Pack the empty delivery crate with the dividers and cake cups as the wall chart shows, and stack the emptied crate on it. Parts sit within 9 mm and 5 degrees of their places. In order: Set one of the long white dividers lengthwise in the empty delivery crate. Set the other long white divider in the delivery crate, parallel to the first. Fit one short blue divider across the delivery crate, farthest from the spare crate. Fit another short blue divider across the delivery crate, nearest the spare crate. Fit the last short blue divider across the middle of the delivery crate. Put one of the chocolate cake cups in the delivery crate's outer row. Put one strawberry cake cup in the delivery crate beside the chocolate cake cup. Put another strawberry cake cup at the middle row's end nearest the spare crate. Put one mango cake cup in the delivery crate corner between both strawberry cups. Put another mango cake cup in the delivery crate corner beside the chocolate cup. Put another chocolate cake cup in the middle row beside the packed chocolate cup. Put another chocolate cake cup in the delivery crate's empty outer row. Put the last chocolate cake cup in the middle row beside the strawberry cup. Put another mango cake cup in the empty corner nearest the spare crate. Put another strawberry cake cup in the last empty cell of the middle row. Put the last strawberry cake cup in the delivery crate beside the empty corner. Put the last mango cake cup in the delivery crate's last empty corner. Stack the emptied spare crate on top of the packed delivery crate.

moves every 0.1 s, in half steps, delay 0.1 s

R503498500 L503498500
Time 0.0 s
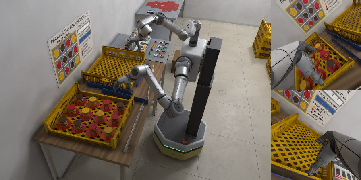C539 R501756701500600500408500538104t509490633i525612635m507613635r489613631e561708771 L483760561500600500592500462104t509510633i525388635m506387635r489387631e567759510

hold
Rr500489501
Rr499455493
Ri501500500r499437468
Rr500446443
Rr501475449
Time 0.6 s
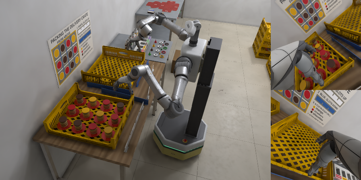C539 R501756701500600500408500538104t509490633i525612635m507613635r488556612e561708771 L483760561500600500592500462104t509510633i525388635m506387635r489387631e567759510

Rr501495472
hold
Rr501500498
R503494503 L504492502
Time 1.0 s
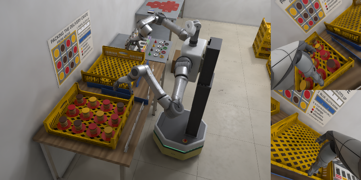C539 R501756701500600500408500538104t509490633i526612635m507613635r489543572e561708771 L483760561500600500592500462104t509510633i525388635m506387635r489387631e567759510

R503482503r500500499e499486498 L504480502e497482500
R504466502e499470498 L501464502e497466500
R503452500e499458498 L501450502e496454501
R503446500e499454498 L504446502e496450501
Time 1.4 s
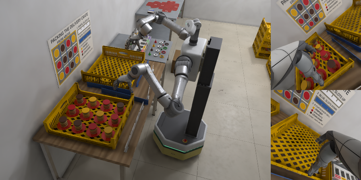C539 R501751702500600500408500538104t509490633i526612635m507613635r489543571e561702771 L483755561500600500592500462104t509510633i525388635m506387635r489387631e567753510

R503448500e499454498 L504448502e497452500
R504454502e499458498 L503454500e498456501
R504456502e499458498 L503456500e500456500
R503458500e499460498 L504458502e500456500
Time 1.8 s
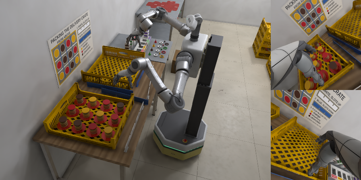C539 R501740701500600500408500538104t509490633i526612635m507613635r489543571e562692771 L483745561500600500592500462104t509510633i525388635m506387635r489387631e566743510

R503462500e499464498 L504460502e500460500
R503470503e497470500 L503468500e501466502
R503484503e497482500 L501482502e501480502
hold
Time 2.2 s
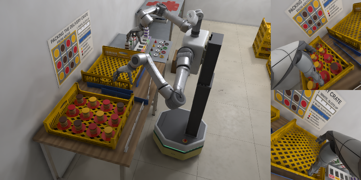C539 R501733702500600500408500538104t509490633i526612635m507613635r489543571e561685771 L483737561500600500592500462104t509510633i525388635m506387635r489387631e567736510

R503500500
hold
hold
hold
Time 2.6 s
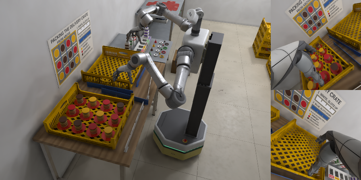C539 R501734701500600500408500538104t509490633i526612635m507613635r489543571e561685771 L483738561500600500592500462104t509510633i525388635m506387635r489387631e567736510

B494495504
B483485510
L510494502 B472475517
B464468521
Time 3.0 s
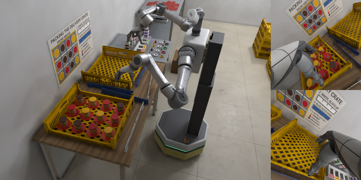C539 R506734700501600500407501536104t509490633i526612635m507613635r489543571e566685772 L493738560501600500593499464104t509510633i525388635m506387635r489387631e579737511

B460465523
B462466522
B469473519
B480482513
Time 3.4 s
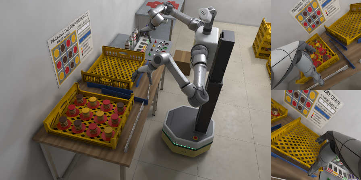C539 R526733700500600500405500530104t509490633i526612635m507613635r489543571e578685774 L521737559499600500595500470104t509510633i525388635m506387635r489387631e608736515

hold
hold
hold
hold
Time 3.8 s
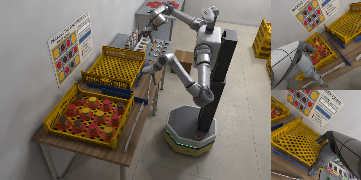C539 R525734699501600500404500529104t509490633i526612635m507613635r489543571e579686775 L522738558500600500596500471104t509510633i525388635m506387635r489387631e611736516

hold
hold
hold
hold
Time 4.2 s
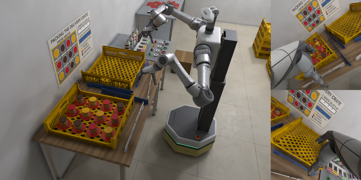C539 R527733700500600500404500529104t509490633i526612635m507613635r489543571e579685775 L523737558500600500596500471104t509510633i525388635m506387635r489387631e611737516

hold
hold
L498504507
L488514513500498500500
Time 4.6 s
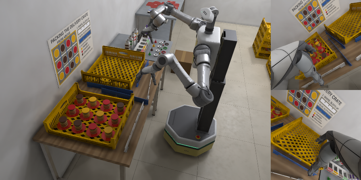C539 R526733699500600500404500529104t509490633i526612635m507613635r489543571e579685775 L522738558500600500596500471104t509510633i525388635m506387635r489387631e611736516

L472526522500494500500
L460536530500490500500
L451546538498486501500
L446552542500482503500
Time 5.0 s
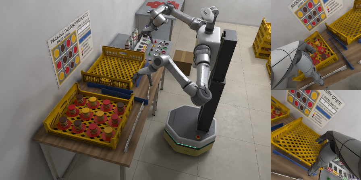C539 R526733700500600500404500529104t509490633i526612635m507613635r489543571e579685775 L515745563501600500597499476104t509510633i525388635m506387635r489387631e608735516

L449548539500482503500
L457542533500486503500
L469530525500492503500
L480518517
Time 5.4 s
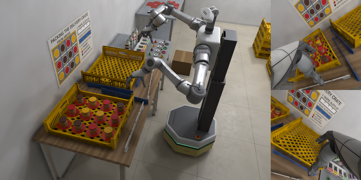C539 R526734700500600500404500529104t509490633i526612635m507613635r489543571e579685775 L504756571501600499599499488104t509510633i525388635m506387635r489387631e598731518

L492508509
hold
hold
L503496500
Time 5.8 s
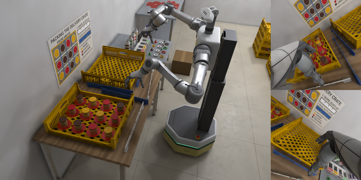C539 R526733699500600500404500529104t509490633i526612635m507613635r489543571e579685775 L503757572500600500599500488104t509510633i525388635m506387635r489387631e597732519

hold
hold
L504496502
L505494503
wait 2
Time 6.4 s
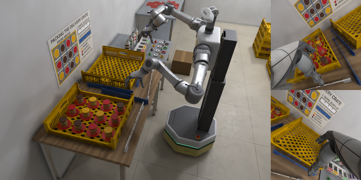C539 R526733700500600500404500529104t509490633i526612635m507613635r489543571e579685775 L503757572500600500599500488104t509510633i525388635m506387635r489387631e597732519

hold
hold
R506502495494500500500
R511506485486502496500e500506503
R519512476478504493500e501506504
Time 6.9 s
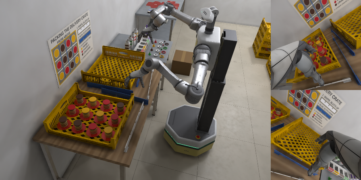C539 R527734698501600497404501529104t509490633i526612635m507613635r489543571e579686775 L503757572500600500599500488104t509510633i525388635m506387635r489387631e597732519

R525514465469506490500e502506506
R533514452458510486500e505508512 L503498500
R539510444449514481500e506512513
R547506435441518475500e507516517
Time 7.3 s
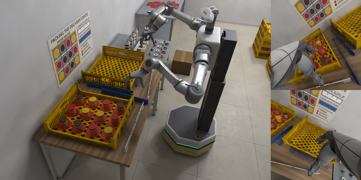C539 R534737687510594467408521533104t509490633i526612635m507613635r489543571e581687778 L503757572500600500599500488104t509510633i525388635m506387635r489387631e597732519

R551496428431526467500e510518520
R551482425425534460500e511520522
R547466426418542449500e514520525
R540446430415550439500e514522525
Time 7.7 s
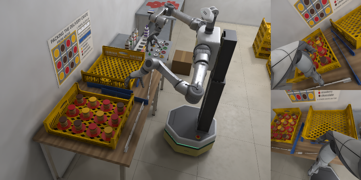C539 R544733668518559421428563530104t509490633i526612635m507613635r489543571e583690782 L503757572500600500599500488104t509510633i525388635m506387635r489387631e597732519

R524430442411558429500e517524528
R504420459407564419500e519524528
R476416481407570409500e519528528
R448418508407574401500e519532528
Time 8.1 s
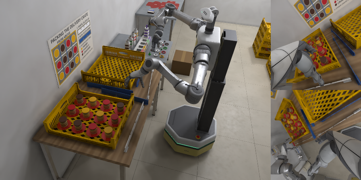C539 R545717658495501400478597502104t509490633i526612635m507613635r489543571e586692786 L503757572500600500599500488104t509510633i525388635m506387635r489387631e597732519

R427414532407574403500e522524528
R414408554408574413500
R412420567408572413500
R422450553406566399500
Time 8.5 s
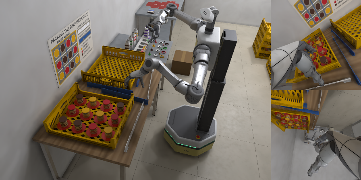C539 R523695669426467441527566430104t509490633i526612635m507613635r489543571e592694792 L503757572500600500599500488104t509510633i525388635m506387635r489387631e597732519

R432490538404560388500
R441522530405558383500e478506482
R451548532408558386500e479504479
R467568535415562394500e480502480
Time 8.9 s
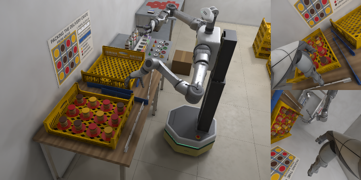C539 R508701678403522487509484402104t509490633i526612635m507613635r489543571e589694789 L503757572500600500599500488104t509510633i525388635m506387635r489387631e597732519

R481584536423566400500e480502480
R496592535431568406500e480498477
R511596533442570416500e481496479
R522594534451570426500e483494478
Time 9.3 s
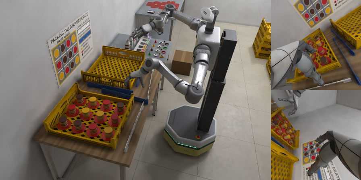C539 R507722686438578502442455433104t509490633i526612635m507613635r489543571e585694786 L503757572500600500599500488104t509510633i525388635m506387635r489387631e597732519

R532590533462568435500e484494479
R539582535471566443500e486494481
R543570534479562452500e486494481
R545560530486556459500e487492482
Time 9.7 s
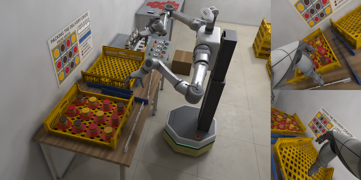C539 R516741693477597501405477480104t509490633i526612635m506613635r489543571e583693783 L503757572500600500599500488104t509510633i525388635m506387635r489387631e597732519

R542550527492548467500e488492484
R537538524496540474500
R531528520498530480500
R526520514499522487500
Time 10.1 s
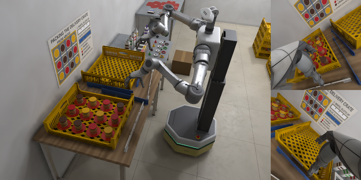C539 R524751698497600499401497511104t509490633i526612635m506613635r489543571e582693781 L503757572500600500599500488104t509510633i525388635m506387635r489387631e597732519

R516510510502514493500
R508502503502506496500
hold
hold
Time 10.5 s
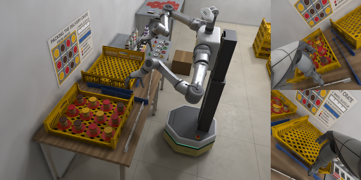C539 R526752699500600500401500517104t509490633i526612635m506613635r489543571e581693780 L503757572500600500599500488104t509510633i525388635m506387635r489387631e597732519

R503498503
hold
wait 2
R504498502
R505496503
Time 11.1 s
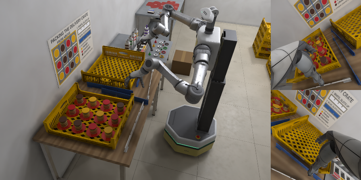C539 R526752699500600500401500517104t509490633i526612635m506613635r489543571e581693780 L503757572500600500599500488104t509510633i525388635m506387635r489387631e597732519

hold
R504498502
hold
R503504497t501505501i500497501m500497500
R508516491t501508501i500493501m500494500
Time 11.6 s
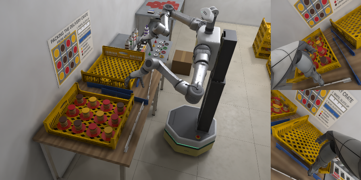C539 R526752700500600500401500517104t509490633i526612635m506613635r489543571e581692780 L503757572500600500599500488104t509510633i525388635m506387635r489387631e597732519

R514532480t502510500i500490500m500491500
R519554467500500503500t502510500i500490500m500489500e475536474
R525572456501500504500t502510500i500491499m500489500e467550465
R530584449501500507500t502510500i500491500m500489500e463564455
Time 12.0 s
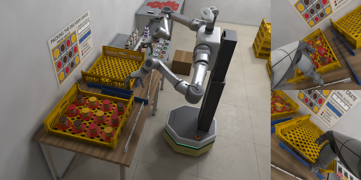C539 R530763693499600501401499517079t511504634i526599636m506600635r489543571e576700775 L503757572500600500599500488104t509510633i525388635m506387635r489387631e597732519

R533590444501500507500t502511500i500490500m500489500e462574451
R532592443500500506500t502511500i500490500m500489500e467578444 Le494500502
R530592444501500507500t502510500i500489500m500489500e471578440
R532592445501498507500t502509500i500489500m500489500e477580438
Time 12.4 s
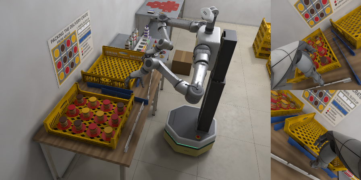C539 R536783680494600501402494517053t513517634i526586636m506586635r489543571e569716763 L503757572500600500599500488104t509510633i525388635m506387635r489387631e597732519

R532588445500498506500t501509500i500489500m500489500e484578439
R530582449500500506500t501509500i500489500m500489500e488572438
R527570458t501509500i500489500m500489500e493560447
R519552470500500503500t501509500i500494500m500495500e498546462
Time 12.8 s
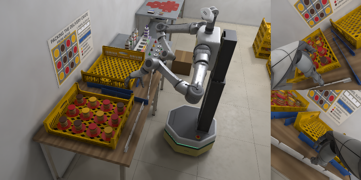C539 R541801669490600502402490517028t515528634i526572636m506572635r489543571e566731750 L503757572500600500599500488104t509510633i525388635m506387635r489387631e597732519

R511530482t501507501i500494500m500495500e500526479
R508512493t500503500m500497500
Rt500500499i500498500m500499500
Rt500501500i500499500m500499500
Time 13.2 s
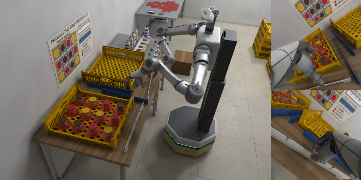C539 R543805667490599502402489516017t516534634i526567636m506567635r489543571e566735747 L503757572500600500599500488104t509510633i525388635m506387635r489387631e597732519

hold
R501498502m500499500
Rt500501500
R501506502
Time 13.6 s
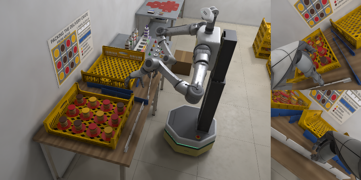C539 R543805667490599502402489516016t516534635i526566636m506567635r489543571e566735747 L503757572500600500599500488104t509510633i525388635m506387635r489387631e597732519

R501514502
R501524502
R501532502
R501530502
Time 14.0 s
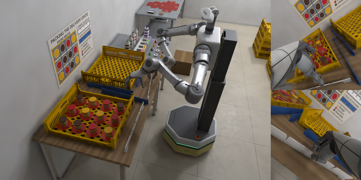C539 R543810667490599502402490516015t516535634i526566636m506567635r489543571e567737747 L503757572500600500599500488104t509510633i525388635m506387635r489387631e597732519

R503524503e502510496
R504512502
R503502500
hold
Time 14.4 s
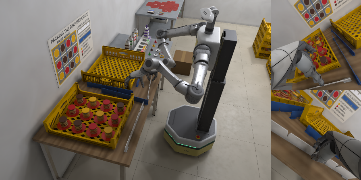C539 R543814667490599502402489516015t516535634i526566636m506567635r489543571e567740746 L503757572500600500599500488104t509510633i525388635m506387635r489387631e597732519

hold
R501500502t501503500i500496500m500497500
Rt501505500i500494500m500495500
Rt501505500i500493500m500495500
Rt501505500i500493500m500495500
Rt501505500i500493499m500495500
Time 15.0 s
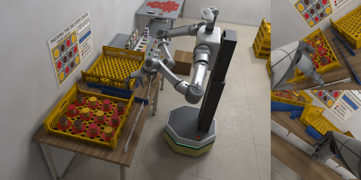C539 R542814667490599502402489516007t517539634i526561636m506562636r489543571e567740746 L503757572500600500599500488104t509510633i525388635m506387635r489387631e597732519

Rt501504500m500495500
Rt500501499i499497499m500499499
Rt501507497i498495498m500498498r500500499
Rt501514495i497492497m500495497r500500497
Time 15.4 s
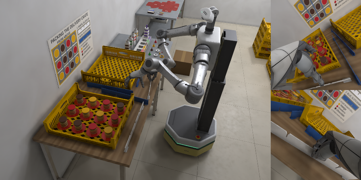C539 R542814667490599502402489516000t517541635i527557636m506558636r489543571e567740746 L503757572500600500599500488104t509510633i525388635m506387635r489387631e597732519

Rt502518493i497490496m500493496
Rt502517494m500494497r500500497
Rt501516494r500500497
R503496500t501516494m499494497r500500497
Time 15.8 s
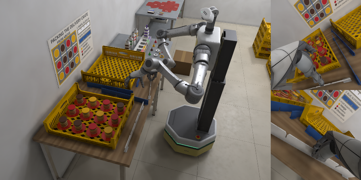C539 R542814667490599502402490516000t517543634i525556636m507558634r489543568e567740746 L503757572500600500599500488104t509510633i525388635m506387635r489387631e597732519

R503484500t501516494r500501497
R501468502t501516494r500501497
R500444503t501516494r500501497
R500422503t501516494r500501497e489452509
